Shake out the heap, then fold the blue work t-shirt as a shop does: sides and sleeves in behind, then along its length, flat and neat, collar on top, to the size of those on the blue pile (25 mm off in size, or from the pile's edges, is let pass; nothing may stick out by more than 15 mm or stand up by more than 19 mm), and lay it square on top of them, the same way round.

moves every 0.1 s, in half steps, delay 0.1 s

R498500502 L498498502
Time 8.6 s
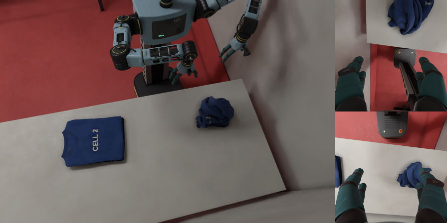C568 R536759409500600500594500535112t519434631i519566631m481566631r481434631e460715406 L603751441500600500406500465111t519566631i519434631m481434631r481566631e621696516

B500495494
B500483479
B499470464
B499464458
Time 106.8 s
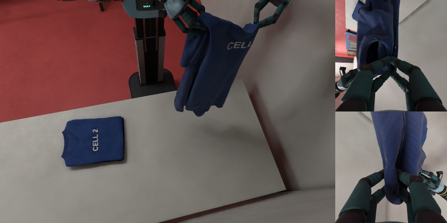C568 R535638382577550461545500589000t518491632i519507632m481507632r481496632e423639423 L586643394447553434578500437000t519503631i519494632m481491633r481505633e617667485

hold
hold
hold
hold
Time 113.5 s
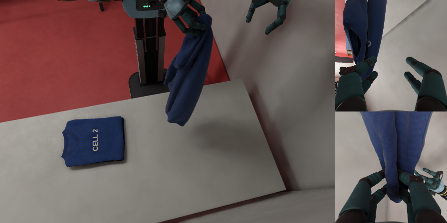C568 R535638382577550461545500589000t518491632i519507632m481507632r481496632e423639423 L586643394447553434578500437059t519538631i519462631m481462631r481538631e617667485

hold
hold
hold
hold
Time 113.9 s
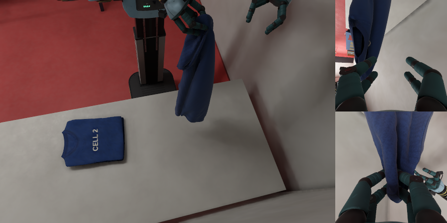C568 R535638382577550461545500589000t518491632i519507632m481507632r481496632e423639423 L586643394447553434578500437059t519538631i519462631m481462631r481538631e617667485

L505488514
L514480525
L522472533
L524470538
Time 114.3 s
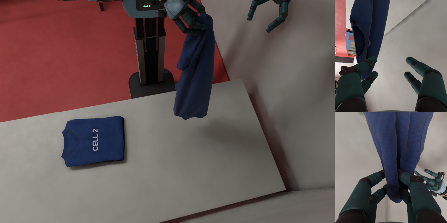C568 R535638382577550461545500589000t518491632i519507632m481507632r481496632e423639423 L588641396447553434578500437059t519538631i519462631m481462631r481538631e618667485

L524470540
L524472540
L524482540e503494520
L524496538
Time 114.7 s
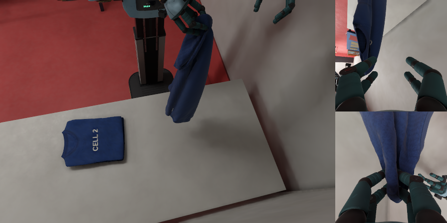C568 R535638382577550461545500589000t518491632i519507632m481507632r481496632e423639423 L592637401447553434578500437059t519538631i519462631m481462631r481538631e618666487

L524524540500500498500
L522554539502498496500
L519582541504498494500
L517602541506498494500
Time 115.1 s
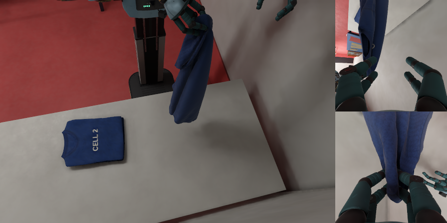C568 R535638382577550461545500589000t518491632i519507632m481507632r481496632e423638423 L596641407448553434578500438059t519538631i519462631m481462631r481538631e619668493

L515616541508498495500
L515620541508498495500
L515622541508498495500
L515622541506498494500
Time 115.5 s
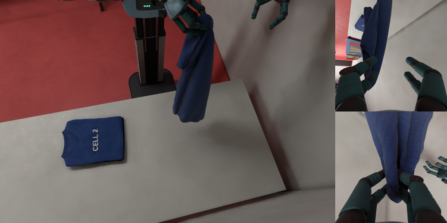C568 R535638382577550461545500589000t518491632i519507632m481507632r481496632e423639422 L600659413450557435579499439059t519538631i519462631m481462631r481538631e621676505

L514622539506498494500
L510624535506498494500e485528571
L506626526506500494500e482524559
Re504504498 L503628516506502496500e485522543
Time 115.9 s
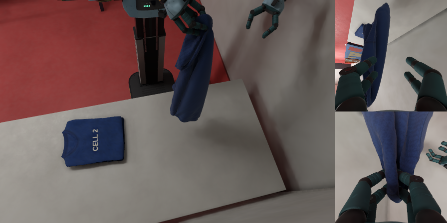C568 R535638382577550461545500589000t518491632i519507632m481507632r481496632e423639422 L602679418453560436580499440060t519538631i519462631m481462631r481538631e618682519

L499630508506504496500
L498632502506504496500
L494634500506504494500
L494632498506504494500
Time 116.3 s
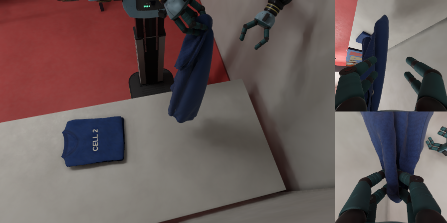C568 R535638382577550461545500589000t518491632i519507632m481507632r481496632e423639422 L603700419453563439579500439060t519538631i519462631m481462631r481538631e616685526

L494632498506504494500
L494632498506504494500
L494634498506504494500
L494634498504504494500
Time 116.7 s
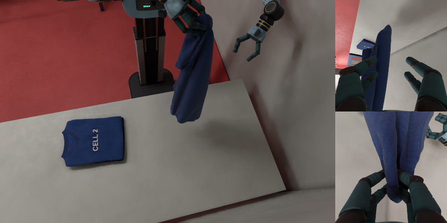C568 R535638382577550461545500589000t518491632i519507632m481507632r481496632e423639422 L602722418452566442577500436060t519538631i519462631m481462631r481538631e616685526

L494634498504504494500
L494632498504504494500
L494632498506504494500
L494626498
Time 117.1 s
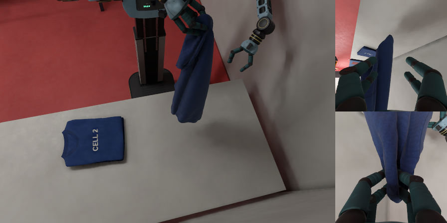C568 R535638382577550461545500589000t518491632i519507632m481507632r481496632e423639422 L602743417452568445575500434060t519538631i519462631m481462631r481538631e617685522

L496592500504502496500
L498552502
L498520502
hold
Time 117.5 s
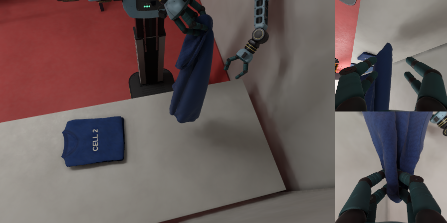C568 R535638382577550461545500589000t518491632i519507632m481507632r481496632e423639422 L602757417452570447574500433060t519538631i519462631m481462631r481538631e619686516

hold
hold
hold
hold
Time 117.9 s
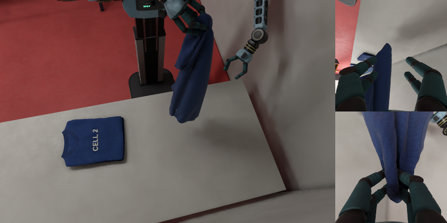C568 R535638382577550461545500589000t518491632i519507632m481507632r481496632e423639422 L602758417453571447575500433060t519538631i519462631m481462631r481538631e619686515

L498498500
hold
hold
hold
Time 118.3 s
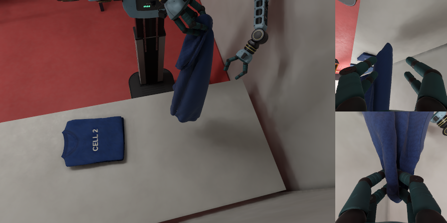C568 R535638382577550461545500589000t518491632i519507632m481507632r481496632e423639422 L602758417453571447575500433060t519538631i519462631m481462631r481538631e619686515

hold
hold
hold
hold
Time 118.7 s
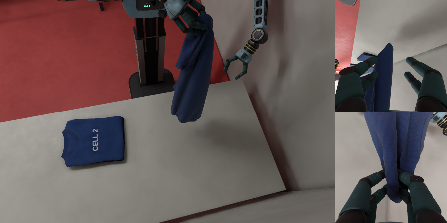C568 R535638382577550461545500589000t518491632i519507632m481507632r481496632e423639422 L602758417453571447575500433060t519538631i519462631m481462631r481538631e619686515

hold
hold
hold
hold
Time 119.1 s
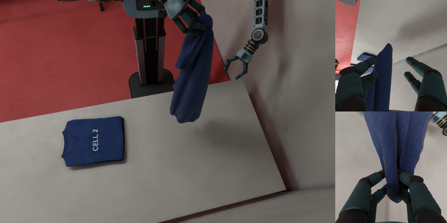C568 R535638382577550461545500589000t518491632i519507632m481507632r481496632e423639422 L602758417453571447575500433060t519538631i519462631m481462631r481538631e619686515

hold
hold
hold
hold
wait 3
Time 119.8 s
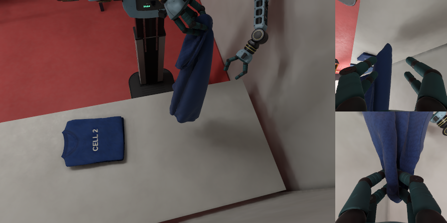C568 R535638382577550461545500589000t518491632i519507632m481507632r481496632e423639422 L602758417453571447575500433060t519538631i519462631m481462631r481538631e619686515

hold
hold
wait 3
R496496502510508495500
R496496502523516489500e504490506
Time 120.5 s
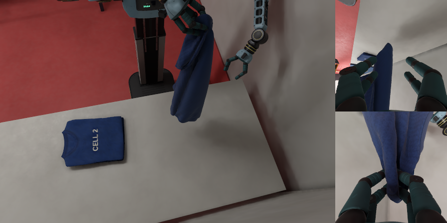C568 R535638382577550461545500589000t518491632i519507632m481507632r481496632e423639422 L602758417453571447575500433060t519538631i519462631m481462631r481538631e619686515

R496496502531522484500
R498496500535524482500
R498496500535526480500
R496496500535526480500
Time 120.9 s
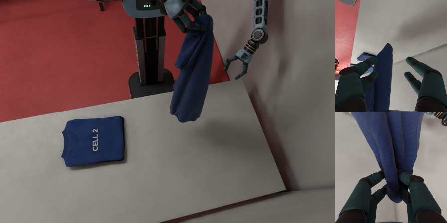C568 R535638381577550461553485584000t518491632i519507632m481507632r481495632e424638423 L602758417453571447575500433060t519538631i519462631m481462631r481538631e619686515

R496494500535526480500
R496494502537526482500
R496494500537526482500e507490508
R496496500537524482500
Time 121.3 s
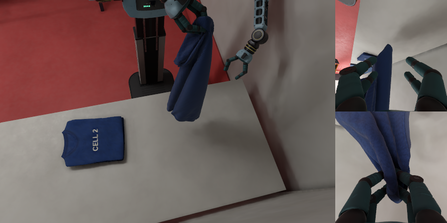C568 R535637381577550459561464570000t518492632i519507632m481507632r481495632e424637424 L602758417453571447575500433060t519538631i519462631m481462631r481538631e619686515

R496496500535526480500
R496494500535526480500
R496494500535526480500
R496496500537526480500
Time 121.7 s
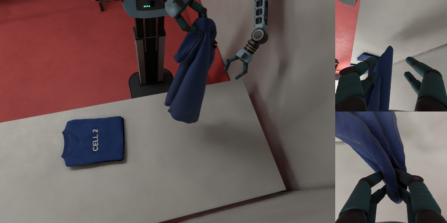C568 R535637381576551459565445552000t518492632i519507633m481508632r481495632e425635425 L602758417453571447575500433060t519538631i519462631m481462631r481538631e619686515

R498496500537524480500
R498496500537524480500e507490508
R498494500537524482500
R496494500535526482500
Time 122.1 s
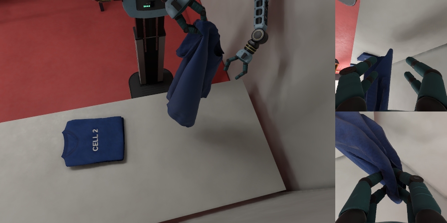C568 R535636380576551459564430530000t518492632i519507633m481507632r481495632e425634426 L602758417453571447575500433060t519538631i519462631m481462631r481538631e619686515

R496494500535526480500
R496496500535526480500
R496496500537526480500
R496496500537526482500
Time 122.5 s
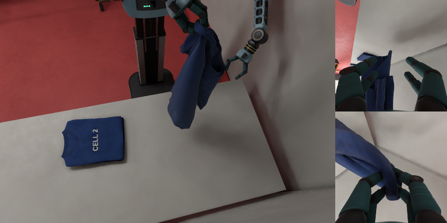C568 R536636380575552459559420507000t517492632i519507633m481507632r481495632e426633428 L602758417453571447575500433060t519538631i519462631m481462631r481538631e619686515

R496494500537526482500
R498494500535526480500
R498496502535526480500
R496496502535526480500
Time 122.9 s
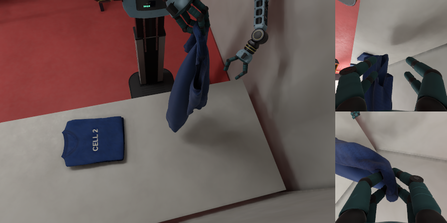C568 R536635379574553459550415482000t517492632i519507633m481507632r481495632e427632428 L602758417453571447575500433060t519538631i519462631m481462631r481538631e619686515

R496496502535526480500e505488510
R496494500535528480500
R496494500533528480500
R496496500535528480500 L498498502
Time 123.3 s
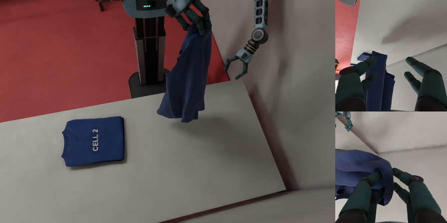C568 R536635379574553459537417459000t517492632i519507633m481507632r481495632e428631430 L602758417453571447575500433060t519538631i519462631m481462631r481538631e619686515

R496496500533528480500
R496496500535528480500
R496496502535526480500
R496494502535526480500
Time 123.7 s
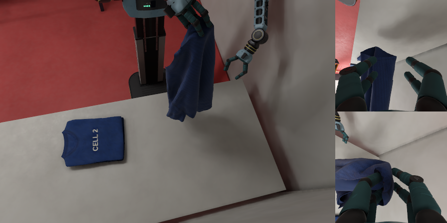C568 R536634378573553457520423439000t517492632i519507633m481507632r481495632e428629431 L602758417453571447575500433060t519538631i519462631m481462631r481538631e619686515

R496496500533526480500
R496496500533528480500
R498496500535528480500e511490515
R498494502535528480500
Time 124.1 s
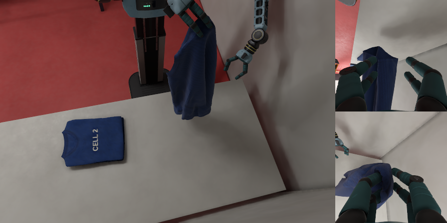C568 R536634378573554457503435424000t517492632i519507633m481507632r481495632e429628432 L602758417453571447575500433060t519538631i519462631m481462631r481538631e619686515

R498494502535528480500
R496494502535528480500e506502496
R496496500535528480500
R496496500533528480500
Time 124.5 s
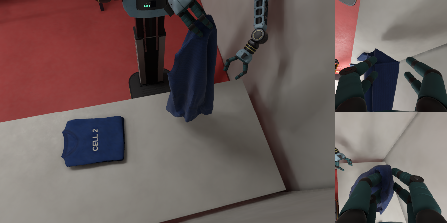C568 R536633378572554456484452414000t517492632i519507633m481507632r481495632e431627434 L602758417453571447575500433060t519538631i519462631m481462631r481538631e619686515

R496496498533528480500
R496496500533528480500
R496496502535526478500e506504494
R496496502535526478500
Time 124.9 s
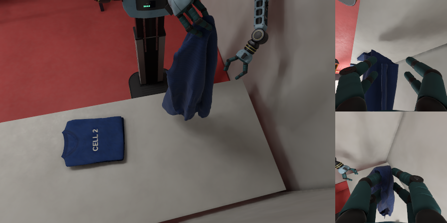C568 R536633377571555456467471410000t517492632i519507633m481507632r481495632e431627434 L602758417453571447575500433060t519538631i519462631m481462631r481538631e619686515

R496496502535526480500
R496496500533526482500
R496496500525520486500
R496496502
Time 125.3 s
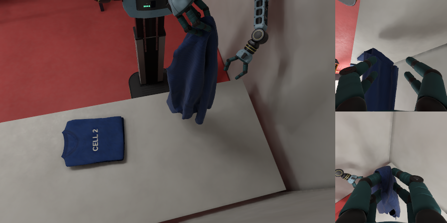C568 R536633377571556456452493413000t517492632i519507633m481507632r481495632e432627434 L602758417453571447575500433060t519538631i519462631m481462631r481538631e619686515

hold
hold
hold
hold
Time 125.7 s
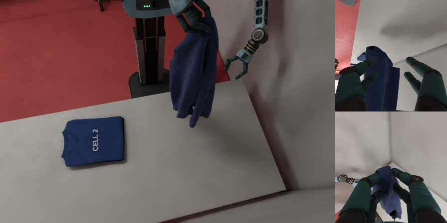C568 R536633377570556456447500415000t517492632i519507632m481507632r481495632e432627434 L602758417453571447575500433060t519538631i519462631m481462631r481538631e619686515

hold
hold
hold
hold
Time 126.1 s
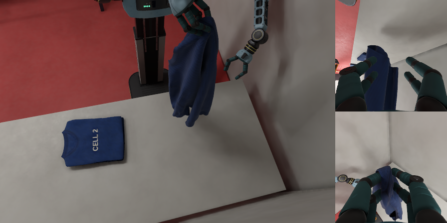C568 R536633376570556456447500415000t517492632i519507632m481507632r481495632e432627434 L602758417453571447575500433060t519538631i519462631m481462631r481538631e619686515

R496498504 L502504500500498496500
L514516493503490490500
L535536484503480482500
L554552473500470472500
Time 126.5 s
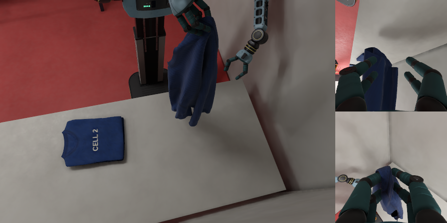C568 R536633377570556456447500415000t517492632i519507632m481507632r481495632e432627434 L603759416455572447575499434060t519538631i519462631m481462631r481538631e620686514

L567564460494464466500
L567564448482460465500
L552556437468462470500
Re502498498 L524546435455470479500e501534454
